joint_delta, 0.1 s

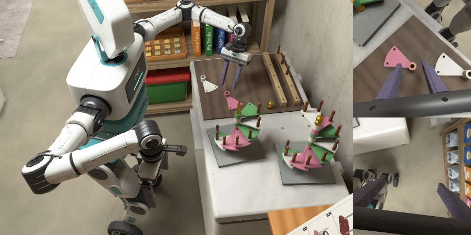R joints -7 112 29 114 -61 99 -147, 338 -380 254, 0 0 -100, 0 -100 0, 128. L joints 79 63 -79 88 -69 87 -82, 455 290 77, -13 -42 -90, -96 29 0, 48. Torso joints 359. Base. Camera 603 -910 1248, -21 62 -76, 96 26 -6

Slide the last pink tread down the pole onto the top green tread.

L488498497505495485500489 B500500500
